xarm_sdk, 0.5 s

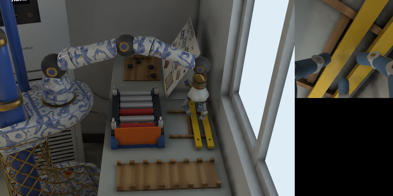R 570 -385 53, 1 1 -100, 87 -49 0, 45, tips 0 -30 146, 26 15 146, -27 15 147. Base. Camera -302 -1437 1071, 41 71 -57, 87 -50 0
arm.set_servo_cartesian([570.0, -385.3, 53.5, 179.9, -0.5, 60.4])
arm.set_gripper_position(269)
arm.move_thumb(0.0, -30.5, 146.3)
arm.move_index(26.4, 15.2, 146.2)
arm.move_middle(-26.6, 15.2, 146.6)
base.move(0.0, 0.0, 0.0)

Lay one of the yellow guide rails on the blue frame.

arm.set_servo_cartesian([561.6, -400.8, 24.0, 179.8, -0.3, 60.5])
arm.move_index(26.6, 15.2, 146.2)
arm.move_middle(-26.1, 15.7, 146.6)
base.move(-0.1, 0.0, 0.0)
